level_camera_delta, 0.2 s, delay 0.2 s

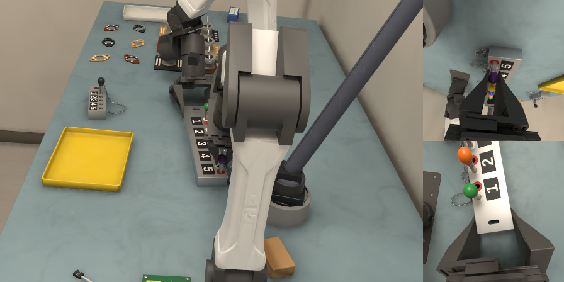R 28 631 1074, 9 82 -57, -99 1 -15, 60. L 81 594 838, -1 87 50, -100 0 -2, 16. Camera 649, 6 55 83, 99 -10 0

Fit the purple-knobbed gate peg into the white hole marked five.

R500500500500500500495 L500476500501500500490
